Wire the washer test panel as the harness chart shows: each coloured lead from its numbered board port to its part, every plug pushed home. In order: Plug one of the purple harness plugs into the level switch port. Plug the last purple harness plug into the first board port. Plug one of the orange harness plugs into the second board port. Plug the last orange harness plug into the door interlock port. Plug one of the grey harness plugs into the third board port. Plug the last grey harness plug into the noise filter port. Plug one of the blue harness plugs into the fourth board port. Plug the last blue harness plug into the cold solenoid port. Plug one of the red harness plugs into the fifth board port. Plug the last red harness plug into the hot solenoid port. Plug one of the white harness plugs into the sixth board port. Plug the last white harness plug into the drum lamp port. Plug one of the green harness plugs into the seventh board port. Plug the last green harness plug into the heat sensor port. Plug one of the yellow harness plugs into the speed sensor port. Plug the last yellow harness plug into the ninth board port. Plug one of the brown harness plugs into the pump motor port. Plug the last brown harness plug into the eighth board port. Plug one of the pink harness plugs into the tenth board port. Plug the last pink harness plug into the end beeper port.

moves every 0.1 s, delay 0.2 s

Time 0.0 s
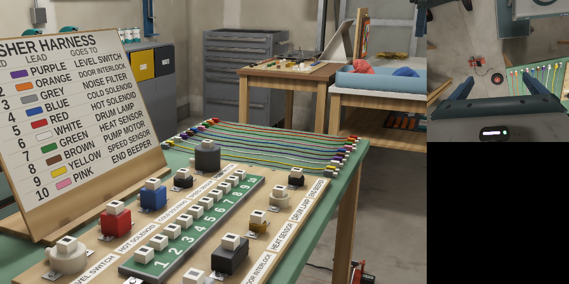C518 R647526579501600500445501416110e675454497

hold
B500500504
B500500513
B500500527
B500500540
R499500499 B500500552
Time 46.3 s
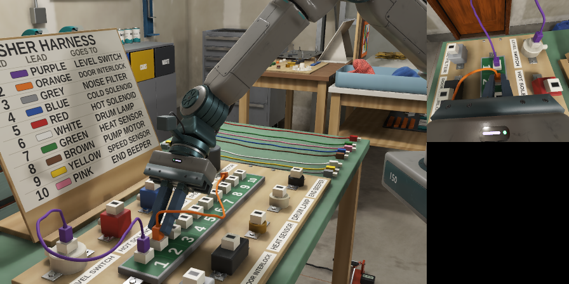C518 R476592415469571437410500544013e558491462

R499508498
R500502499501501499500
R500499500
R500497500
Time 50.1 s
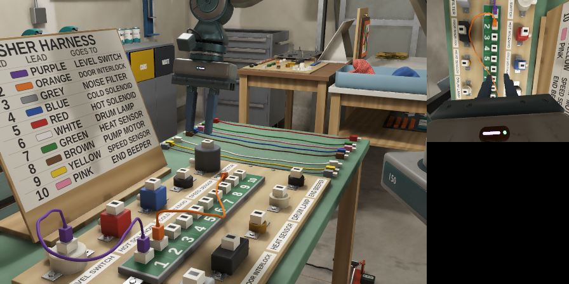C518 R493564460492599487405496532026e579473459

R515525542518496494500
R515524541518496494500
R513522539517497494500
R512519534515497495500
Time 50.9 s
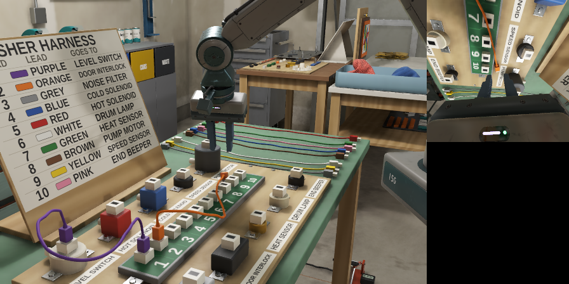C518 R504582491507595532402500521026e572481451

R502502504502500499500
hold
hold
hold
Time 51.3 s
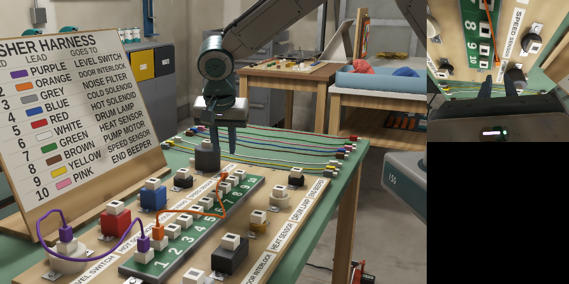C518 R505584494508593537402500521026e571482450

R500504500
R500509500
R500516501500501500500
R499520501500502500500
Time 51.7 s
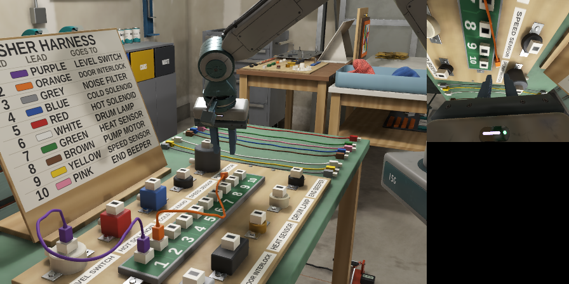C518 R505585494508593537402500521026e570483450

R500521500
R500520500
R500516500
R500512500
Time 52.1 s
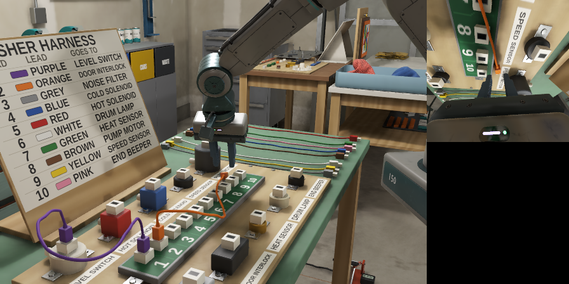C518 R505594494509593536403501522026e566487449

R500507500
hold
hold
R500500500500500500474
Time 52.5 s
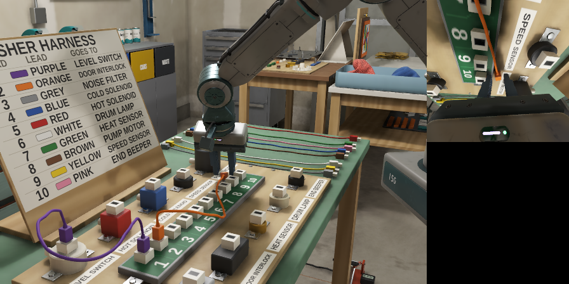C518 R505598495509593536403500522026e565489449

hold
hold
hold
hold
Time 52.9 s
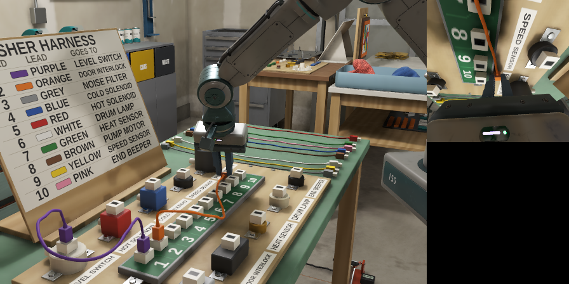C518 R505598495509593536403500522013e565489449

hold
R500498500
R500495500
R500490500
R500485499
R500480496499500501500
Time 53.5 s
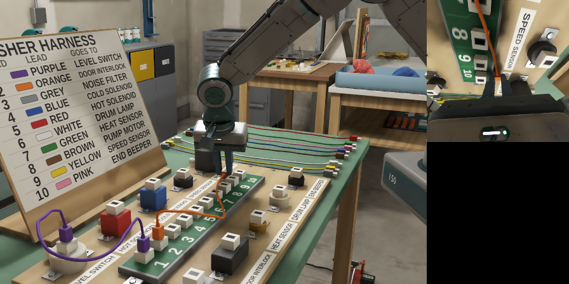C518 R505596495509593536403500522013e566488449

R500477491496501502500
R500476484493501502500
R500476477491502503500
R500477469488502504500
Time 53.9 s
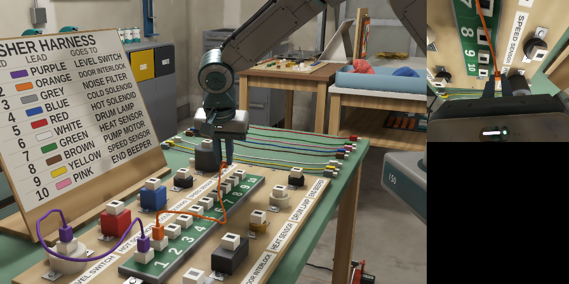C518 R505588492507594533403499523013e571482451

R500478462485502506500
R500479458483503506500
R501480456482503506500
R500480455482503506500
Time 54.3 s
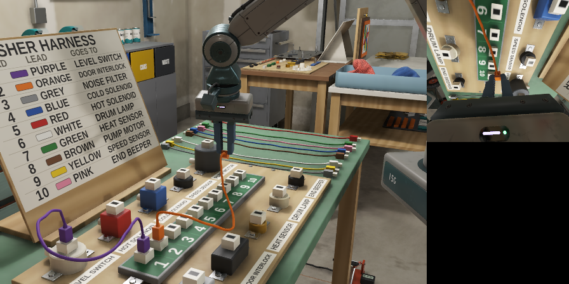C518 R505578478501599515404497526013e579474456

R500480455481503507500
R500480455481503507500
R500481455482503506500
R500484454482503506500
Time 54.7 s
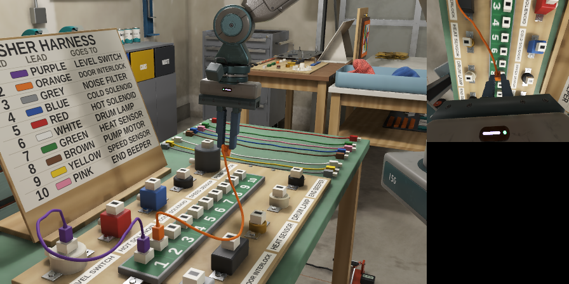C518 R505570459492599488405496531013e587467461

R500489454481503507500
R500494455481503507500
R499500455482503506500
R499508455482503506500
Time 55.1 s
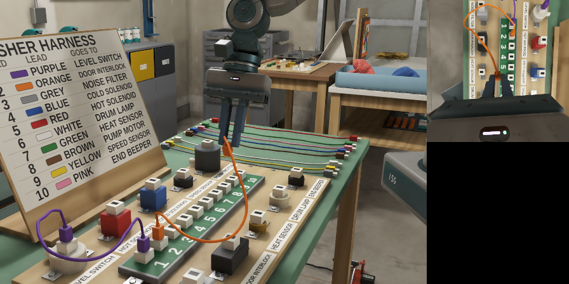C518 R506564439482591463407496536013e591465464

R499513456482503507500
R499517461484503506500
R500520466486503505500e481510497
R500522473489502504500
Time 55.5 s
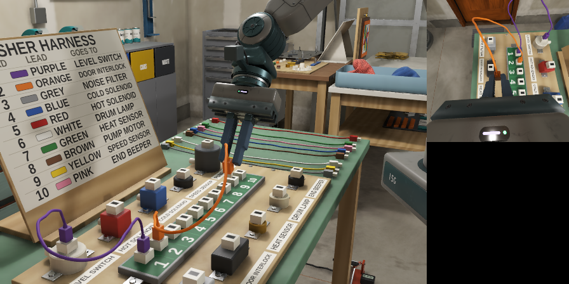C518 R505567420472577442409498541013e587466465

R500521480492502503500
R500519488495501502500
R500515494
R500511498499500501500
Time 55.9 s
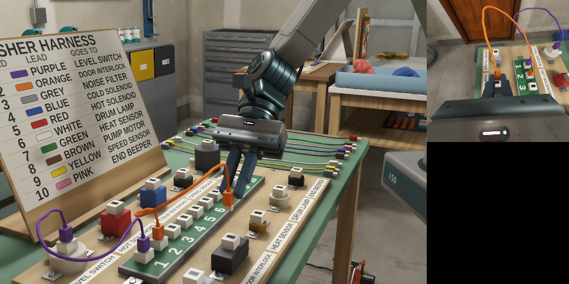C518 R505576409467566433410500544013e580471463

R500507500
R500503501
hold
hold
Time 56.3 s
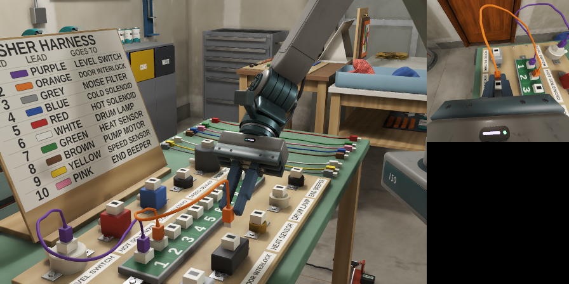C518 R505580408466565432410499544013e577473462

R500501500
R501504501
R502507503499501499500
R503509504
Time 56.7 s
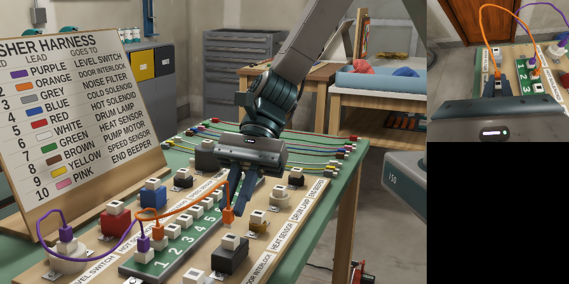C518 R505581408466565432410499544013e577473462

R503509503
R502508501
R500507499
R499507499
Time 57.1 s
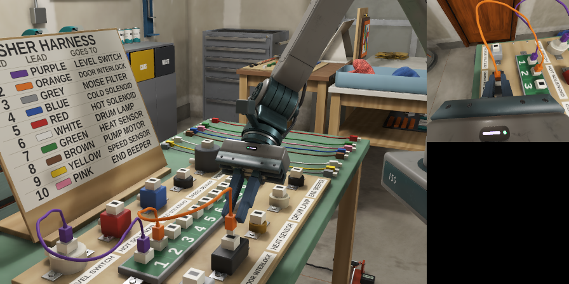C518 R506584410466564431411501545013e575475462

R500507500
R500506499
hold
hold
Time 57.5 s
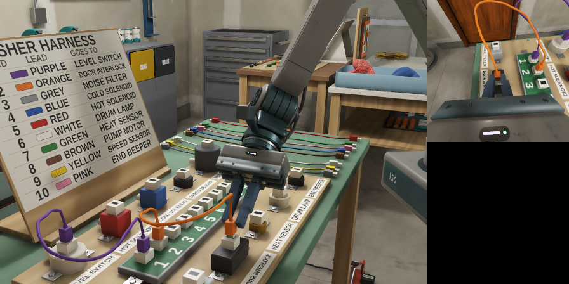C518 R506586409466564431410500545013e574476462

R499507499
R499510498502500499500
R499512497
R498514497
hold
